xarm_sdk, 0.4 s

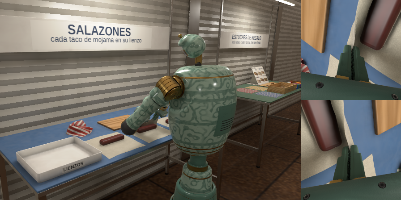R 462 -87 74, 58 0 -81, 81 2 58, 2. L 463 86 72, 59 2 -81, -81 -2 -59, 2. Base. Camera -778 1164 643, 70 -68 -24, -69 -72 2
right.set_servo_cartesian([461.7, -86.9, 73.6, 144.3, 0.5, 91.0])
right.set_gripper_position(15)
left.set_servo_cartesian([462.7, 86.4, 71.8, -144.1, 0.2, -88.8])
left.set_gripper_position(15)
base.move(0.0, 0.0, 0.0)

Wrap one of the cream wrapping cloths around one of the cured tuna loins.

right.set_servo_cartesian([444.1, -86.2, 65.1, 133.9, 0.2, 90.8])
right.set_gripper_position(6)
left.set_servo_cartesian([446.0, 86.2, 62.4, -134.1, 0.2, -88.7])
left.set_gripper_position(6)
base.move(-0.1, 0.1, 0.0)
